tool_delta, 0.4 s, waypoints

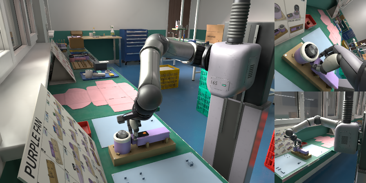R -12 372 571, 0 100 0, -37 0 93, 15, tips 12 20 104, 13 57 105, 5 38 53, -8 35 47. Base. Camera 448, 0 35 94, 100 -1 0

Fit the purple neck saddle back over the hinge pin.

R501500507500500500485t501515496i502484495m500500501r500500500 B500500500
